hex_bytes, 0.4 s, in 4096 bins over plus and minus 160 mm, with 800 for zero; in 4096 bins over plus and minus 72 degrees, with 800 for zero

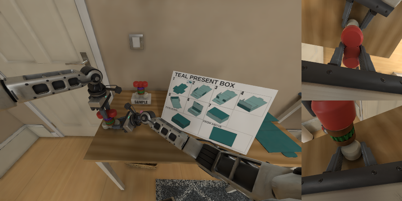R -194 468 358, -87 47 18, 20 0 98, 41. L -225 379 354, 0 100 0, -4 0 -100, 33. Base. Camera 485, 0 64 77, 100 0 0

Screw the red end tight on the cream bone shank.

7FE8017F78068067FA6968008008007FE8007F9746800800800
